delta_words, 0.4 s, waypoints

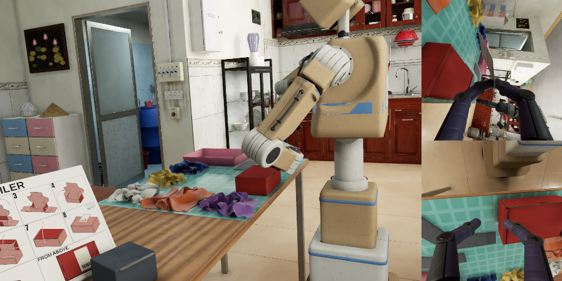R 304 357 1712, -15 99 -7, -51 -14 -85, 39, tips 0 -28 146, 0 27 147. L 157 288 1482, -31 12 94, -15 -99 8, 0, tips 0 9 145, 0 -3 144. Base. Camera 1287, -1 16 99, 100 7 0

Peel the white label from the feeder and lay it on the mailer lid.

R left 1 near 1 tipaway 0 open 1t500500500i500500500 L left 1 near 1 tipaway 0t500489495i500514493 B492422496
